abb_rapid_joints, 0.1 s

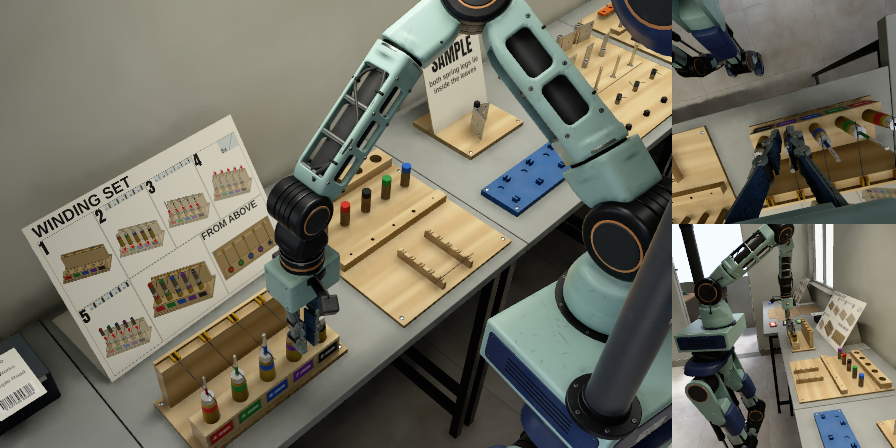R joints -6 52 56 116 -62 49 -90, 304 332 119, 0 -1 -100, -18 98 -1, 12. Torso joints 428. Base. Camera -303 677 1049, 60 -39 -70, -54 -84 1
MoveAbsJ [-6.2,52.3,56.3,116.5,-61.8,48.6,-90.4], vmax, fine, tool0;
g_MoveTo 12.0;
Set_torso [428.3];
Set_base [0.0,0.0,0.0];

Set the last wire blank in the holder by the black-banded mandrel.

MoveAbsJ [-3.4,49.9,59.7,117.3,-59.1,50.6,-90.4], vmax, fine, tool0;
Set_base [-0.1,0.1,0.0];
